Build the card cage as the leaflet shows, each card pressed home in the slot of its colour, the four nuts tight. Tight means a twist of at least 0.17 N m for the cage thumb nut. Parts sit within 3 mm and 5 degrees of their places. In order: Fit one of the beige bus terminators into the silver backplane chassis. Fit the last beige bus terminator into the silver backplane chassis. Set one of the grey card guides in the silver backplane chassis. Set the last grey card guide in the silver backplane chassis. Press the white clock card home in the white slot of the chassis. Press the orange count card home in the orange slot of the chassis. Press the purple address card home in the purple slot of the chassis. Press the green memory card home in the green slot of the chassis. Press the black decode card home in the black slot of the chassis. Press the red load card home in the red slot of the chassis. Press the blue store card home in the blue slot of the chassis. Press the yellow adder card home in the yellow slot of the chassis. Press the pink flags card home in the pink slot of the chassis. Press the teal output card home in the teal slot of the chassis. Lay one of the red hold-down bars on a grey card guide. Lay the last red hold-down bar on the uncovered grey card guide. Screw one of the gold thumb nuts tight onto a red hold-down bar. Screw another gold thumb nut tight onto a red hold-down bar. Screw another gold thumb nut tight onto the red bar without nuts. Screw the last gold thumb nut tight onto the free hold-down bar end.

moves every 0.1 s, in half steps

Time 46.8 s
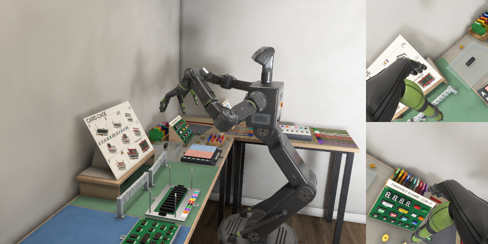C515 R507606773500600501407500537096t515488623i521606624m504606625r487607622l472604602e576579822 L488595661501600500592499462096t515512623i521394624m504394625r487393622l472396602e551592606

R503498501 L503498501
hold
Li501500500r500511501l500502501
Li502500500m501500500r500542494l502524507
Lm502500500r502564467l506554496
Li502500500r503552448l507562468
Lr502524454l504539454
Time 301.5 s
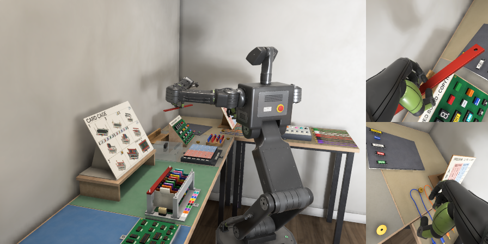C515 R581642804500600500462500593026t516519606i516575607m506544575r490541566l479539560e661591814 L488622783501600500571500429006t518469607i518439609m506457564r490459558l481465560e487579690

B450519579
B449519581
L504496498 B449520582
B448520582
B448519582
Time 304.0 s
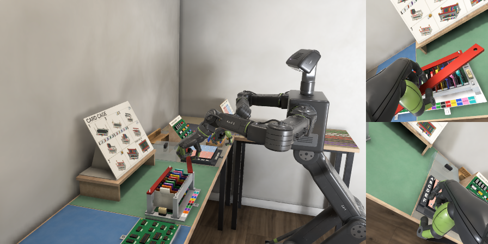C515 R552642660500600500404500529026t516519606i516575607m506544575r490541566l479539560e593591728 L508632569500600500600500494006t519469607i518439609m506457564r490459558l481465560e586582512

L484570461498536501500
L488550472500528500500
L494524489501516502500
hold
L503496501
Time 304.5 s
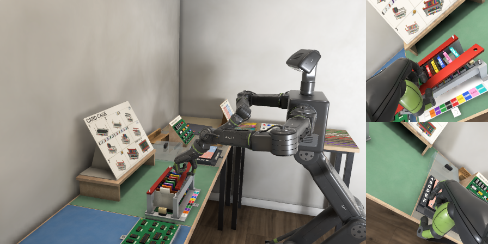C515 R552642660500600500404500529026t516519606i516575607m506544575r490541566l479539560e594591728 L505644562500600500596500473006t519469607i518439609m506457564r490459558l481465560e589585510

hold
hold
L502500499498504496500
L502502499497510495500
L502506499498510496500
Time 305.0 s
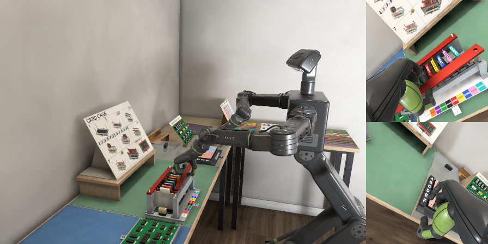C515 R552642660500600500404500529026t516519606i516575607m506544575r490541566l479539560e594591728 L505644562502600499595498470006t519469607i518439609m506457564r490459558l481465560e588585510

L502510499499506498500
L504508498499504498500
hold
L504496503
hold
hold
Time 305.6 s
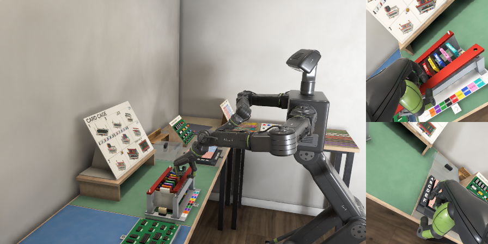C515 R552642660500600500404500529026t516519606i516575607m506544575r490541566l479539560e594591728 L505646561503600498594496467006t519469607i518439609m506457564r490459558l481465560e588585510

hold
hold
L502494499
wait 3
L502502504
L501506506
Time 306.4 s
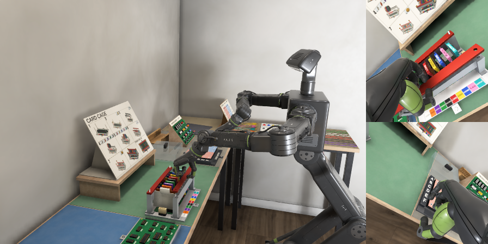C515 R552642660500600500404500529026t516519606i516575607m506544575r490541566l479539560e594591728 L505647561503600499594496467006t519469607i518439609m506457564r490459558l481465560e588585510

L503506505
L504504503
L503504501
L503502501
L501502502
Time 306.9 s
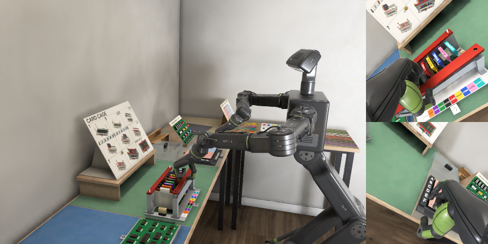C515 R552642660500600500404500529026t516519606i516575607m506544575r490541566l479539560e594591728 L505649562503600499594496467006t519469607i518439609m506457564r490459558l481465560e587585511

hold
L503498501
L504498500
hold
L503500501
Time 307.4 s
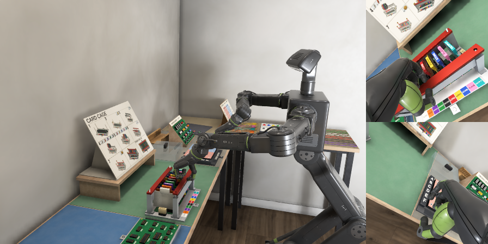C515 R552642660500600500404500529026t516519606i516575607m506544575r490541566l479539560e594591728 L505649561503600499594496467006t519469607i518439609m506457564r490459558l481465560e587586511

hold
hold
hold
Lt501487494i503513493l500500501
Lt500501500i500501500l500499500
Lt500502500i499498500l501500500
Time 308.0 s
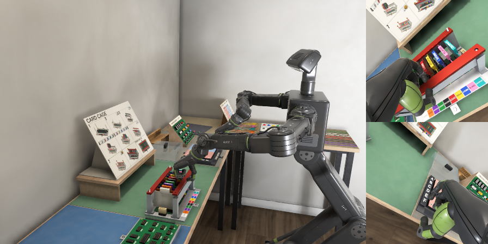C515 R552642660500600500404500529026t516519606i516575607m506544575r490541566l479539560e594591728 L505650561503600499594497467007t519470608i519439609m506457564r490459558l481465560e587586511

Lt499505501i499495500l501500500
L502498504500500500500t499507499i499490499m500500503r500500502l500499500
Lt499505499m500500506l499498499
L503498501i499493499m500500506r500501506l499497500
Lt499500500m500500506l499498499
